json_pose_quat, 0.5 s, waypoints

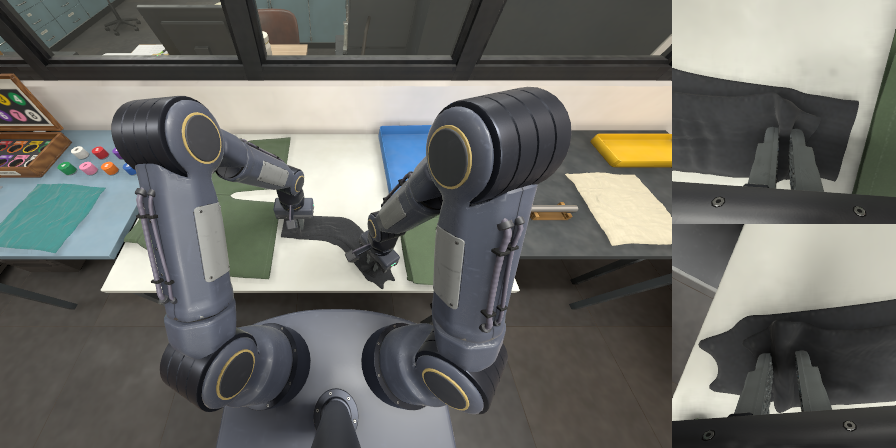R 323 -114 797, 0 0 -100, 83 56 0, 20. L 459 122 798, 0 0 -100, 1 100 0, 9. Base. Head 0 58. Camera 41 0 1474, 53 0 -85, 0 -100 0
{"right": {"position": [0.323, -0.114, 0.797], "rotation": [0.002, -0.472, -0.882, 0.001], "gripper": 0.020}, "left": {"position": [0.459, 0.122, 0.798], "rotation": [0.002, 0.004, 1.000, -0.002], "gripper": 0.009}, "base": [0.000, 0.000, 0.000], "head": [-0.001, 1.011]}

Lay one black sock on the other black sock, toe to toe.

{"right": {"position": [0.316, -0.118, 0.796], "rotation": [0.002, -0.472, -0.882, 0.002], "gripper": 0.036}, "left": {"position": [0.458, 0.131, 0.796], "rotation": [0.001, 0.003, 1.000, -0.001], "gripper": 0.036}, "head": [-0.002, 1.011]}
